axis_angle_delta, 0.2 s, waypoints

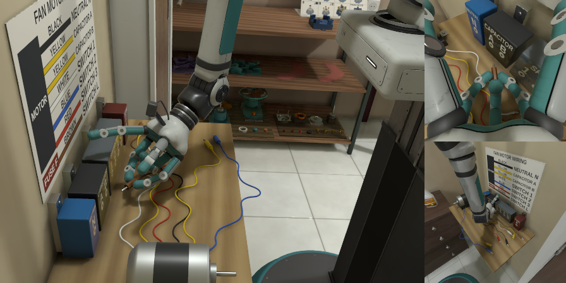R 610 205 54, 57 61 -56, 18 -75 -63, 86, tips 0 -119 127, 112 -36 129, 7 11 146, 13 -17 93, -12 -5 146. Base. Camera 492 847 556, -4 -85 -53, -100 1 7

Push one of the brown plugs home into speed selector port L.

position: 0.0 -2.0 0.0; rotation: 0.05 0.05 -1.00 8.9; gripper: 8.3; thumb: 0.0 0.0 0.0; index: 0.0 0.0 0.0; middle: -0.3 -0.3 -0.2; ring: 0.0 0.0 0.1; little: 0.4 0.4 -0.3
base: 0.0 0.0 0.0
